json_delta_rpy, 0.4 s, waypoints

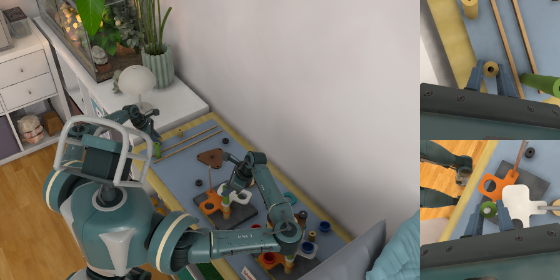R 422 -160 190, -13 48 -87, 96 27 0, 24. L 639 330 36, 29 -41 -86, -81 -59 0, 24. Base. Camera -539 -740 1480, 61 41 -68, 53 -85 -3

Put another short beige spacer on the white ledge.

{"right": {"position": {"x": 1.0, "y": -4.0, "z": -1.8}, "rotation": {"roll": 0.0, "pitch": 0.1, "yaw": -0.2}, "grip": 0.31}, "left": {"position": {"x": -0.4, "y": -2.5, "z": 6.1}, "rotation": {"roll": 0.1, "pitch": 0.0, "yaw": 0.0}, "grip": 0.18}, "base": {"forward": 0.0, "left": 0.2, "turn_left": 0.0}}
